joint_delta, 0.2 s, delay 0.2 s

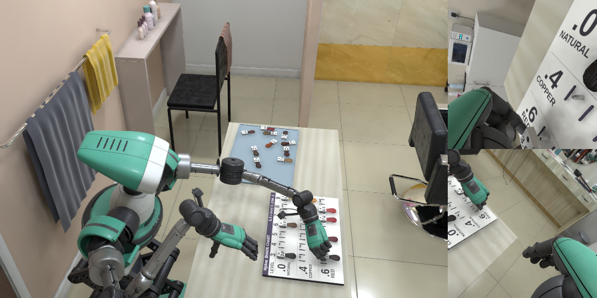R joints 123 55 -62 100 -86 97 -155, 502 -206 1171, 1 1 -100, 92 38 1, 96, tips 15 -12 123, 21 106 124, 4 106 125, -13 107 122, -28 104 102. L joints 92 23 -67 54 88 -54 -71, 761 98 888, 53 8 -84, -14 99 0, 11, tips 15 -28 124, 15 -64 125, 7 -45 63, -10 -43 56, -22 -42 51. Torso joints 161. Base. Camera 735 -1010 2191, -24 76 -61, 96 28 -2

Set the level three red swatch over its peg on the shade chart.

Rt500500500 L483521489545466539535489t501487497i502513496m500500500r500501500l500500500 B500500500
